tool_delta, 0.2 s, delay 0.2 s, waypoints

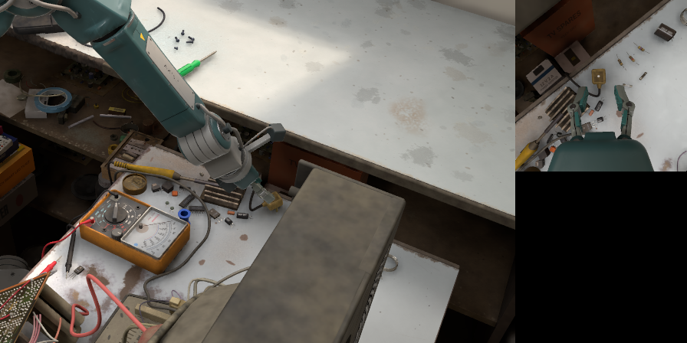R 90 888 899, 54 79 29, 48 -1 -88, 38. Camera 1711, 6 68 73, 100 -9 0

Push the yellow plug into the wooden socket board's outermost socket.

R496498535499501501500
